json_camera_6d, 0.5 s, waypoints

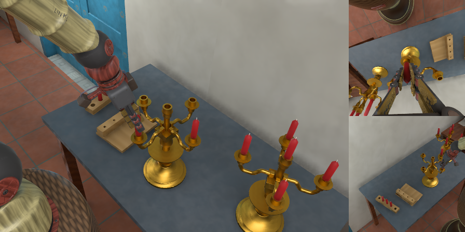R -103 20 889, 25 58 78, -49 -62 61, 17. Base. Camera 1700, 4 -72 -70
{"arm": {"position": [-0.103, 0.020, 0.889], "rotation": [-0.838, 0.529, -0.130, -0.487, -0.620, 0.615], "gripper": 0.017}, "base": [0.000, 0.000, 0.000]}

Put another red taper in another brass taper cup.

{"arm": {"position": [-0.103, 0.025, 0.894], "rotation": [-0.839, 0.529, -0.130, -0.487, -0.620, 0.615], "gripper": 0.031}, "base": [0.000, 0.000, 0.000]}
